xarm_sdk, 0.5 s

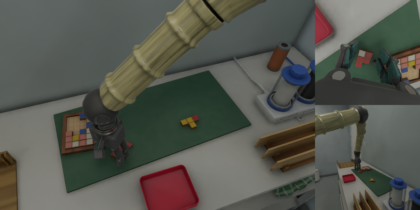R 746 -24 59, 1 0 -100, 93 37 1, 60. Camera 387 120 735, 47 -43 -77, -66 -75 1
arm.set_servo_cartesian([746.2, -24.3, 58.7, 179.4, 0.1, 112.0])
arm.set_gripper_position(453)

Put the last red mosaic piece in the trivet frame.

arm.set_servo_cartesian([746.3, -24.8, 54.7, 179.8, 0.0, 111.8])
